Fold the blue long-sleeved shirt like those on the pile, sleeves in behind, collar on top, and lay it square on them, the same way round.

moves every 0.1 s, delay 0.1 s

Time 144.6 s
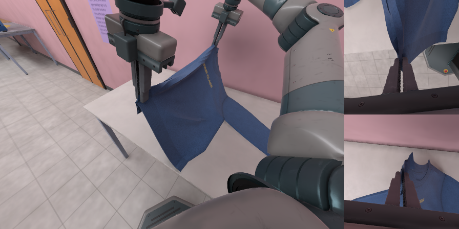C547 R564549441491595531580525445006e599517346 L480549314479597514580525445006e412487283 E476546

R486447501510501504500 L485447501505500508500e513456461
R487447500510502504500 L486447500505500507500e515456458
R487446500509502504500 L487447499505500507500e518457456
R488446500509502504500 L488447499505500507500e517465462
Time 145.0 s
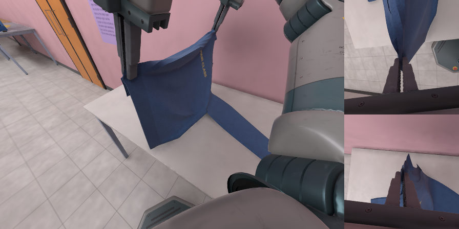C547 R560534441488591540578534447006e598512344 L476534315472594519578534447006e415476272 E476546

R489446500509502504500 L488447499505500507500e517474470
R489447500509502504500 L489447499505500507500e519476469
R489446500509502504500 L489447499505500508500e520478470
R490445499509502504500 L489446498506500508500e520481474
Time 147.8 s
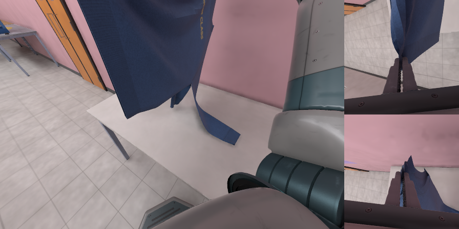C547 R552486442480576562568556453006e581490337 L467486316453582532568557453005e432456248 E476546

R499469498e494472501 L499469497e502474502
R499471498e497474501 L499472498e501474502
R500472498e498474501 L499473498e501474502
R500473498e499475502 L500474498e500474502
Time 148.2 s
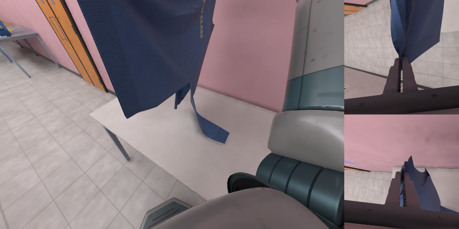C546 R552485442480576562568556453006e580490337 L467485316453582532568557453005e432457248 E476546

R499472498e498475502 L499473498e500474502
R499471498e497474502 L499471498e501474502
R499471497e498474501 L499472498e500474502
R499471497e497474501 L499472497e501474502
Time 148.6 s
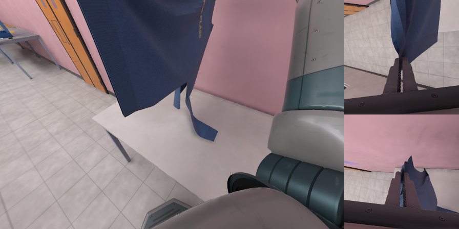C547 R552485442480576562568556453006e580489337 L467485316453582532568557453005e432456248 E476546

R499472498e498475501 L499473497e500475502
R500471498e496474501 L499472497e501474502
R499472498e498475502 L499473498e500474502
R499472498e498474502 L499472498e501474502
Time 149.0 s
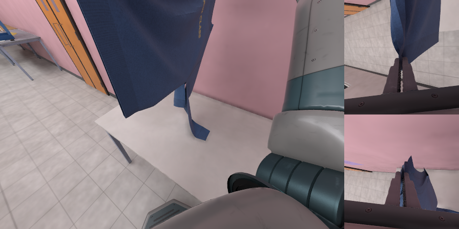C547 R552485442480576562568556453006e580489337 L467485315453582532568557453005e432456248 E476546

R499472498e498474501 L499472498e501474502
R500472498e497474501 L499472497e501474502
R500471497e497474501 L499472497e501475502
R499472497e498475502 L499473497e500475502
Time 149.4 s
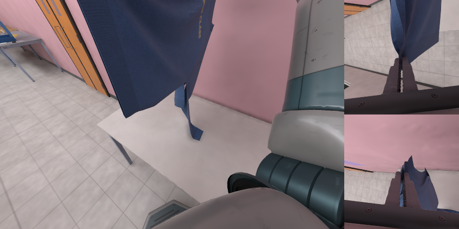C547 R552485442480576562568556453006e580489337 L467485315453582532568557453005e432456247 E476546

R499472497e498475502 L499473497e500475503
R499472498e498475502 L499473498e500474503
R499471498e497473502 L499472498e501474502
R500471498e497473501 L499471498e501473502
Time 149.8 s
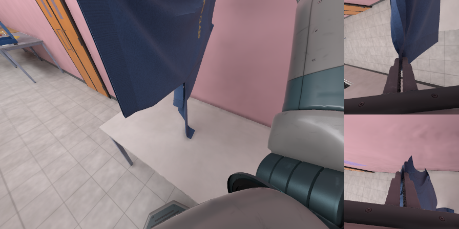C547 R552485442480576562568556453006e580491337 L467485315453582532568557453005e432457248 E476546

R500472497e498474501 L499472497e501474502
R499474497e501477502 L499475497e500475502
R499479497e506480503 L499479497e498476503
R499484498e504485503 L499485497e499482503
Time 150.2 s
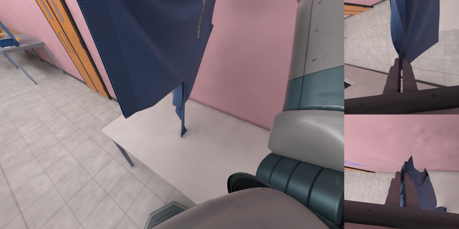C546 R552485442480576562568556453006e581491337 L467486315453582532568557454005e432457247 E476546

R500490498e501491502 L499490498e499489503
hold
L499497498
hold
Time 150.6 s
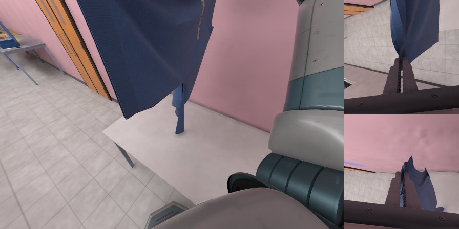C546 R552487442480576562568556453006e583491337 L467487316453582532568557453005e431456248 E476546

hold
hold
hold
hold
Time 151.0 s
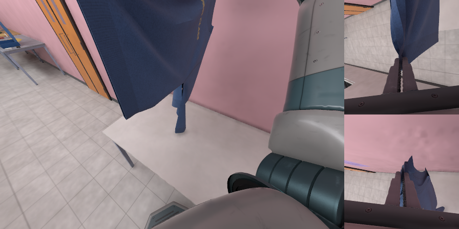C546 R552487442480576562568556453006e583491337 L467487315453582532568557453005e431456248 E476546

hold
hold
hold
hold
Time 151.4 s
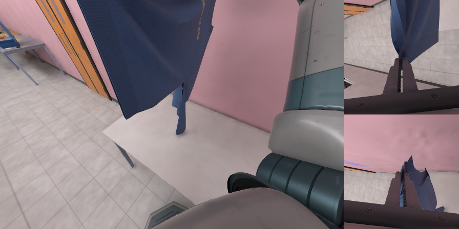C547 R552487442480576562568556453006e583491337 L467487315453582532568557453005e431456248 E476546

hold
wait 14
R494498501502500501500 L493498501502501501500
R487498505504501503500 L487498505504502502500
R478498511505501505500 L479498511507503504500
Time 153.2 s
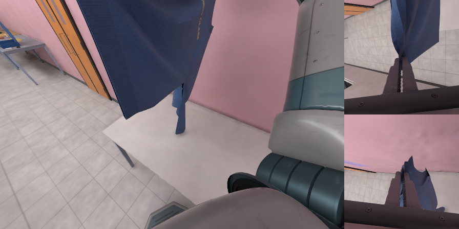C546 R550487443480574564567558454006e583491337 L465487316453581534567558454005e430456247 E476546

R471497515507501506500 L473498515509504505500
R468497518507501507500 L469498517509504505500
R468497518508502507500 L468498518509503505500e478504496
R469498518507502507500 L469498518508502505500
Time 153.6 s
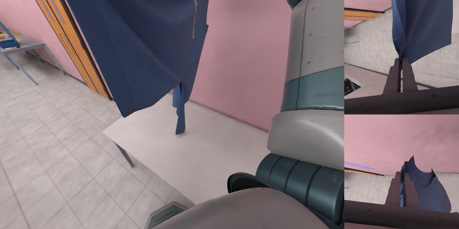C547 R542486448476569568563565457006e581493339 L457487322451576542562565456005e424457246 E476546

R470499518507502506500 L470498518507501506500
R471500518506502505500 L470499518506501506500
R470502518506502505500 L469502517505500506500
R469504518506501504500 L469505517504500505500
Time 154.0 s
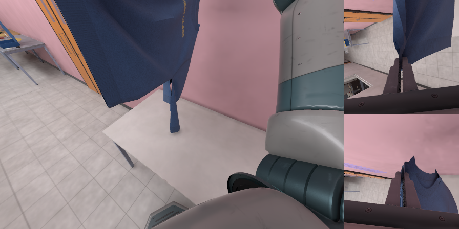C546 R530487456473561574557572461006e575495343 L446487330446569549557572461005e416459246 E476546

R470507517506501504500 L470508517504500505500e484507505
R474512515505501503500 L474513515503500504500e486507506
R479518512 L479518512502500504500e487508507
R487525508 L485525507500499502500e488510510
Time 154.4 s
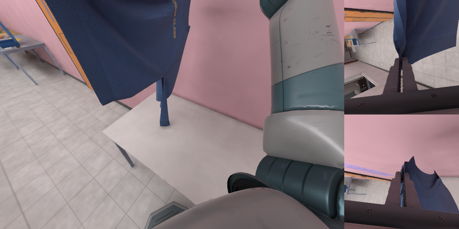C547 R521491462471557577553576464006e573499345 L437491336443564551553576464005e411462247 E476546

R491529504500500500500 L491530504499499501500e490510512
R495533502498499499500 L494533501498498499500e491510512
R496534500 L496534500497498499500e492509513
R497534498497498498500 L496535498497498498500e493510514
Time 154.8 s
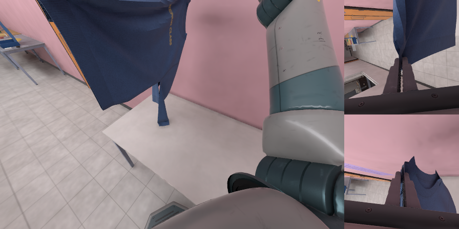C547 R519502464471558576554576463006e576504348 L434503338442565549554576463005e408464250 E476546

R497534498497498498500 L497535497497498498500e493510514
R499534497497498498500 L499535497497498498500e494510514
R500535497497498498500 L500535496497498498500e495510514
R502535495497498498500 L502535495496498498500e496510515
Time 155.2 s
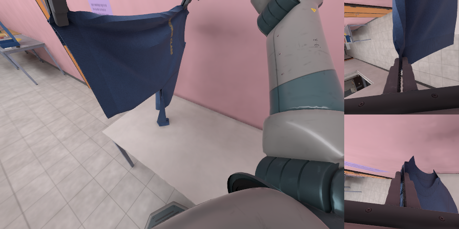C547 R518515464471561574557573461006e580509349 L434515338443568545556573462005e406467254 E476546

R504534494497499497500 L503535494496498497500e496511515
R505534493496499497500 L505535493496499497500e497511515
R507534493496498497500 L506534492496499497500e498511515
R508533492496498497500 L508534491496499497500e499510515
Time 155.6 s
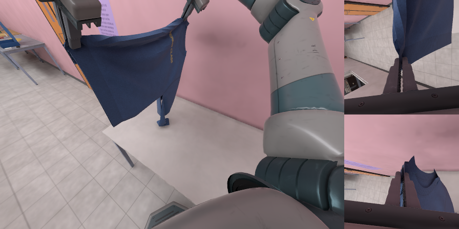C547 R520527463472565570560569459006e585514350 L436527336444572541559569459005e405470258 E476546

R509532491496498497500 L509532491496498496500e500510515
R509526491496499497500 L509527492
R507519493497499498500 L507520493497499497500
R503510494 L503511494
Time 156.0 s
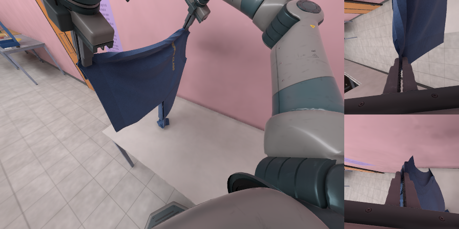C547 R523537461473569567562565457006e589517350 L439537334446576538562566458005e405473262 E476546

R501504496
hold
hold
hold
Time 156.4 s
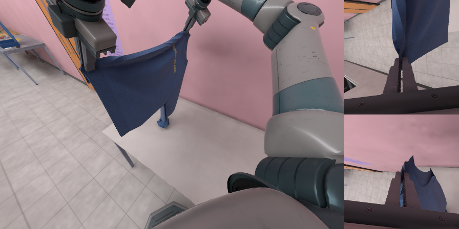C547 R523539460473570566563565457006e590518350 L439539334447577537563564457005e405473263 E476546

L500499498
B498499500
B492496500
B483491501
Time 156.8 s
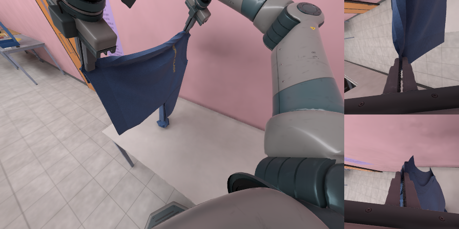C547 R524539460473570566563565457006e591518349 L439539334447577536563564457005e405473262 E476546

B473485501
B464480500
B456476499
R504497497500500500500 B449472500
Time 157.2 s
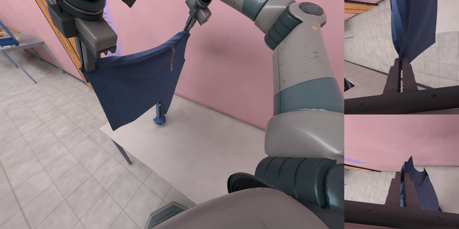C547 R524539460473570566563565457006e590518350 L440539333447577537563564457005e404473263 E476546

B444469500
B441468500
B440467500
B440467501
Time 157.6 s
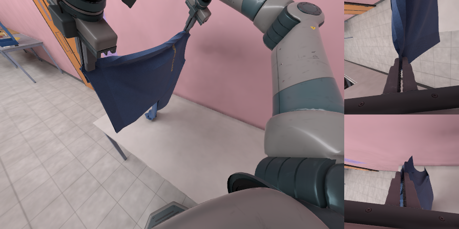C547 R524539460473570566563564457006e589518350 L439539334447577537563564457005e405473263 E476546

B442468500
R499498498 B445470500
B450472500
B456476500
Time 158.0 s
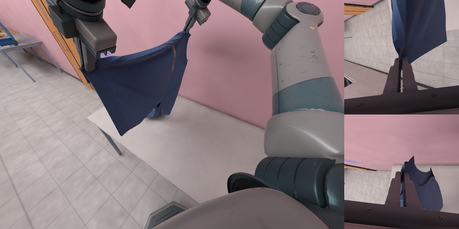C546 R523538461473570566563565457006e588518351 L439539334447576537563564457005e404473263 E476546

B464480500
B473485500
B483490500
hold
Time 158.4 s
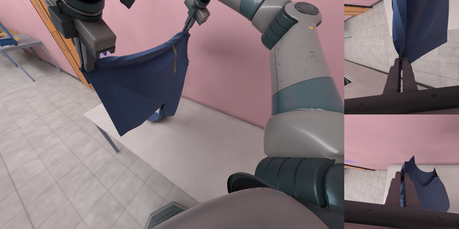C546 R522539461473570566563565457006e587518352 L438539334447576537563565457005e403474264 E476546

hold
hold
hold
hold
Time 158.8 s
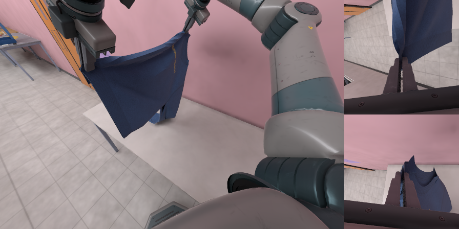C547 R523539460473571565563564457006e590518350 L439539334447577536564564457005e405473262 E476546

hold
hold
hold
hold
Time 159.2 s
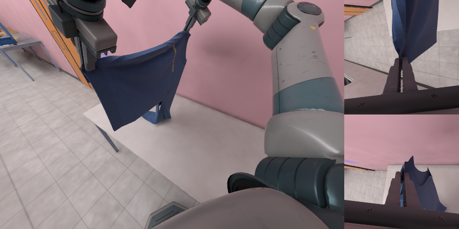C546 R523538460473570566563565457006e589518351 L439539334447576537563565457005e404473263 E476546

R498499499 L498500499
L499499498
hold
hold
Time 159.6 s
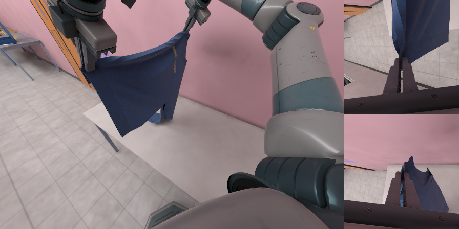C547 R524539460473570566563564457006e590518350 L439539334447577537563564457005e405473263 E476546

hold
hold
hold
hold
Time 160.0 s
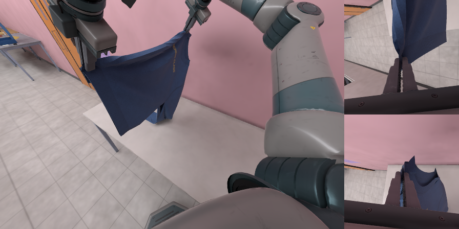C547 R524539460473570566563564457006e589518350 L439539334447577537563564457005e405473263 E476546

hold
hold
hold
hold
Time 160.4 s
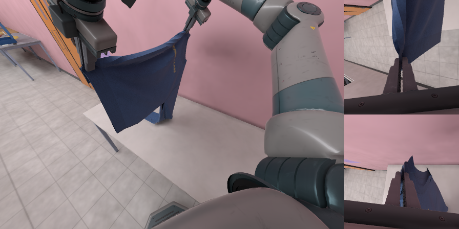C547 R524539460473570566563564457006e589518350 L439539334447577537563564457005e405473263 E476546

hold
hold
hold
hold
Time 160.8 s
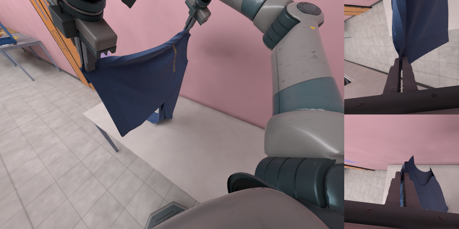C547 R524539460473570566563564457006e589518350 L439539334447577537563564457005e405473263 E476546

hold
hold
hold
hold
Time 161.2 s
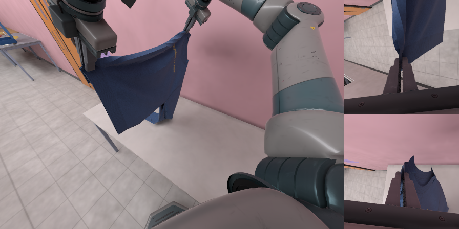C547 R524539460473570566563564457006e589518350 L439539334447577537563564457005e405473263 E476546

hold
hold
hold
hold
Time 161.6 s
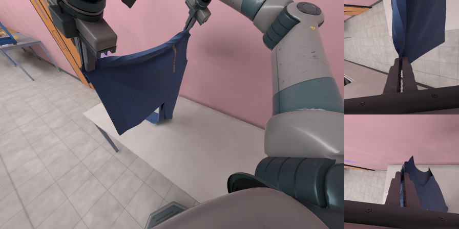C547 R524539460473570566563564457006e589518350 L439539334447577537563564457005e405473263 E476546

hold
hold
hold
hold
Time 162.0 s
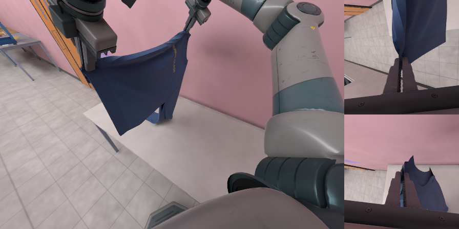C547 R524539460473570566563564457006e589518350 L439539334447577537563564457005e405473263 E476546

hold
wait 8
R499500498 L499501497
R499504498e496507502 L499505497e500508502
R499511498e496514502 L499511498e500514502
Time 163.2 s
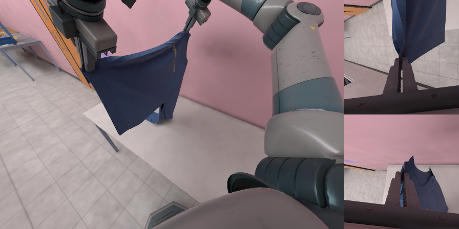C547 R524539460473570566563565457006e589518350 L439539334447577537563564457005e405473263 E476546

R500517498e496520502 L499517498e501521502
R500522498e496525502 L500522498e500525503
R500526498e497528502 L500528498e500528504
R499530498e498530502 L500531498e500530505
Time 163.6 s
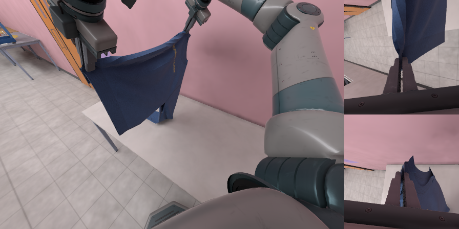C547 R524539460473570566563564457006e590518350 L439539334447577537563564457005e405474263 E476546

R499528498e497529502 L499529498e500529504
R499526497e497528502 L499526497e500528503
R500524497e497527502 L499525497e500527502
R500524497e496527502 L499525497e500528502
